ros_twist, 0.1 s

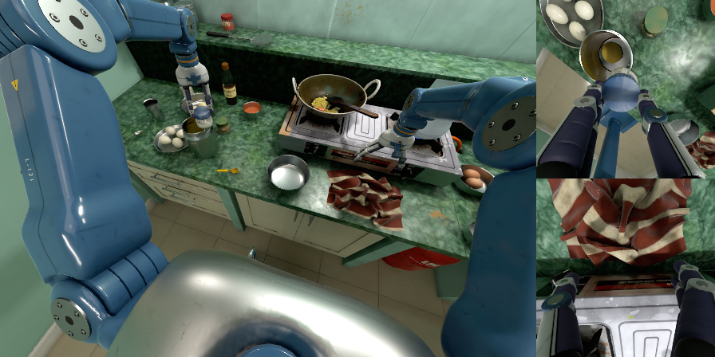R 659 -225 942, 0 0 -100, 0 100 0, 126, tips 0 -75 146, 12 74 147, -12 74 147. L 607 427 1059, -3 3 -100, 64 -77 -4, 49, tips 0 27 157, 12 -39 158, -12 -39 157. Camera 145 23 1465, 51 18 -84, 32 -95 -1

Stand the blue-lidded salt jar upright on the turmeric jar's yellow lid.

right_twist: {linear: {x: 0.000, y: 0.000, z: 0.000}, angular: {x: 0.00, y: 0.00, z: 0.00}}
right_gripper: {position: 0.126}
right_thumb: {thumb_x: 0.000, thumb_y: 0.000, thumb_z: 0.000}
right_index: {index_x: 0.000, index_y: 0.000, index_z: 0.000}
right_middle: {middle_x: 0.000, middle_y: 0.000, middle_z: 0.000}
left_twist: {linear: {x: 0.010, y: 0.140, z: 0.000}, angular: {x: 0.00, y: 0.00, z: 0.00}}
left_gripper: {position: 0.034}
left_thumb: {thumb_x: 0.000, thumb_y: -0.006, thumb_z: -0.014}
left_index: {index_x: 0.000, index_y: 0.013, index_z: -0.018}
left_middle: {middle_x: 0.000, middle_y: 0.000, middle_z: 0.000}
